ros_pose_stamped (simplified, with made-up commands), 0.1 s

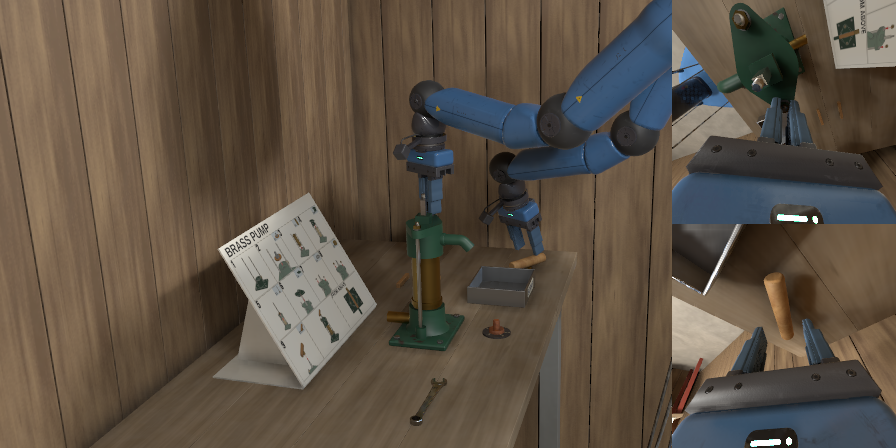R 462 -417 847, -20 -28 -94, 82 -57 0, 52. L 602 -48 1040, 0 0 -100, 83 -56 0, 12. Base. Camera 141 1584 1497, 37 -89 -27, -93 -37 -6
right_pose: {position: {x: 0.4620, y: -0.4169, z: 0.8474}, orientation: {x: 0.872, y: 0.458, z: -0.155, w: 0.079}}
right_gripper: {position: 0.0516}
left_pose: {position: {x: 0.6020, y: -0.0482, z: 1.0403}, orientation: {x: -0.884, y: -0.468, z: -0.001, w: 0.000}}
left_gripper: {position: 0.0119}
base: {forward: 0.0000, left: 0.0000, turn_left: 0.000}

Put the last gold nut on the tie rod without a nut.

right_pose: {position: {x: 0.4624, y: -0.4168, z: 0.8472}, orientation: {x: 0.872, y: 0.458, z: -0.155, w: 0.079}}
left_pose: {position: {x: 0.6013, y: -0.0473, z: 1.0390}, orientation: {x: -0.969, y: -0.246, z: -0.001, w: 0.000}}
left_gripper: {position: 0.0000}
base: {forward: 0.0001, left: 0.0001, turn_left: 0.000}
